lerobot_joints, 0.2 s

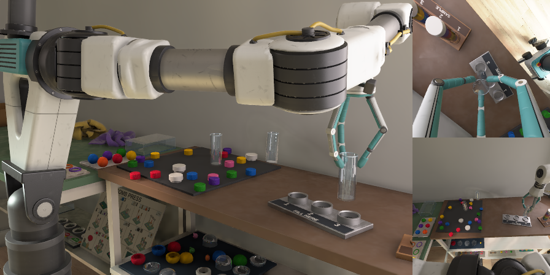R joints 92 73 -73 88 -92 103 83, 524 -449 142, 0 0 -100, -36 93 0, 33, tips 0 -23 199, 19 11 199, -20 11 199. Torso joints 269. Base. Camera -294 -916 388, 64 73 -21, 75 -66 0
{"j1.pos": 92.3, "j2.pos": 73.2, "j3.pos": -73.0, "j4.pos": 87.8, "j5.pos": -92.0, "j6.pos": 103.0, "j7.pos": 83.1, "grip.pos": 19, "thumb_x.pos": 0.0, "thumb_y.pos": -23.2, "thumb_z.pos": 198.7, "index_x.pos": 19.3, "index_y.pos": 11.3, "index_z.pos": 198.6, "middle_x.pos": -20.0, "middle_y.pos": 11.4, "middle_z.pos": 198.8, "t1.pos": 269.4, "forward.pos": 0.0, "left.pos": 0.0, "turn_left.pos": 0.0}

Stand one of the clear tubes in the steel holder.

{"j1.pos": 90.7, "j2.pos": 74.9, "j3.pos": -73.3, "j4.pos": 87.9, "j5.pos": -92.4, "j6.pos": 101.2, "j7.pos": 81.4, "grip.pos": 10, "thumb_x.pos": 0.0, "thumb_y.pos": -15.7, "thumb_z.pos": 196.7, "index_x.pos": 9.5, "index_y.pos": 6.0, "index_z.pos": 195.6, "middle_x.pos": -8.0, "middle_y.pos": 4.6, "middle_z.pos": 195.5, "t1.pos": 269.4, "forward.pos": 0.1, "left.pos": 0.2, "turn_left.pos": 0.0}
